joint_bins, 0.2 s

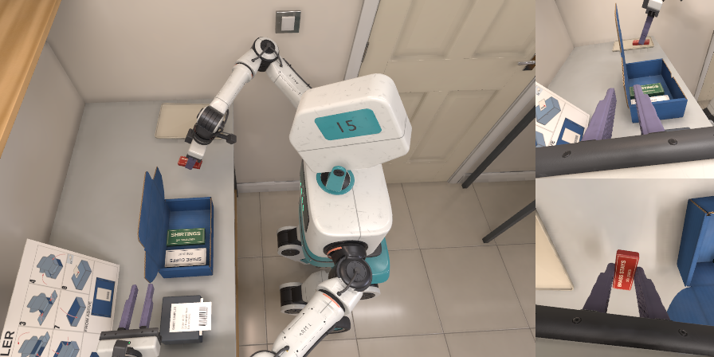R joints 124 43 -109 110 -87 82 -102, 502 -205 963, 37 -9 -93, 23 97 0, 33. L joints 98 47 -95 44 -17 93 -86, 580 249 1043, 3 -94 -35, -100 -4 1, 30. Torso joints 257. Base. Camera 278 501 2005, -3 -52 -86, -100 3 1

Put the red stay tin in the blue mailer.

126 106 132 122 134 121 129 46 128 128 128 129 128 128 128 59 128 128 128 128
